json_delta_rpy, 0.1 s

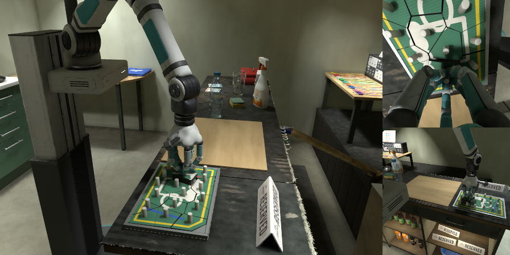R 504 -322 52, 0 0 -100, -30 95 0, 6, tips 0 -11 145, 10 -3 145, 6 9 145, -6 9 145, -10 -4 145. Base. Camera 614 -1094 505, -11 92 -38, 99 12 0

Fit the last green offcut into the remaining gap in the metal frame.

{"arm": {"position": {"x": -0.1, "y": -0.3, "z": -1.6}, "rotation": {"roll": 0.0, "pitch": 0.0, "yaw": 0.8}, "grip": 0.11}}
